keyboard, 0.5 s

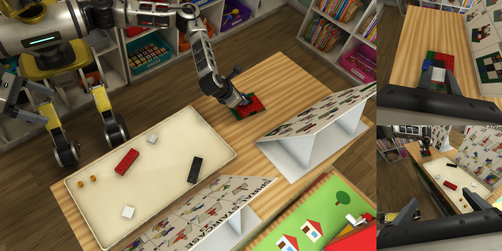R -376 664 496, 82 57 5, 19 -19 -96, 110. L 232 832 675, 65 70 31, 43 0 -90, 31. Camera 902, 3 83 55, 100 -4 0

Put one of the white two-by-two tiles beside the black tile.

L> f5 x31
